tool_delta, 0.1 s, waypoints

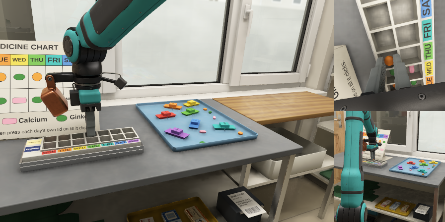R -194 279 598, 0 100 0, 38 0 -92, 15. Camera 331, 2 34 94, 100 -5 0

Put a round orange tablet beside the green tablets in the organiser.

R501500500500500501496
